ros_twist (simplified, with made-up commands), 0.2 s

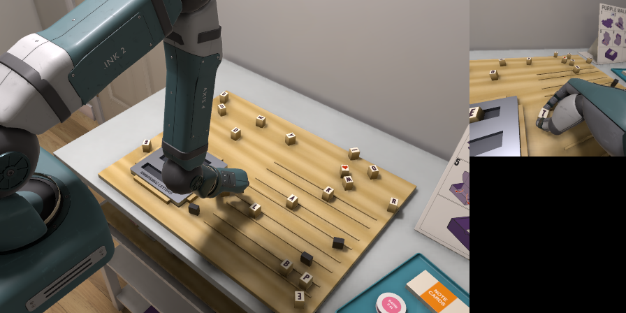R 493 45 842, 25 48 -84, 78 -61 -12, 9, tips 15 30 124, 15 63 126, 7 44 71. Base. Camera -41 -484 1627, 54 50 -68, 67 -74 -1

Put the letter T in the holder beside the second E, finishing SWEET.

twist: {linear: {x: 0.003, y: 0.001, z: -0.002}, angular: {x: -0.48, y: 0.33, z: 0.59}}
gripper: {position: 0.000}
thumb: {thumb_x: 0.000, thumb_y: 0.000, thumb_z: 0.000}
index: {index_x: 0.000, index_y: 0.000, index_z: 0.000}
middle: {middle_x: 0.000, middle_y: 0.000, middle_z: 0.000}
cmd_vel: {linear: {x: 0.000, y: 0.000}, angular: {z: 0.00}}
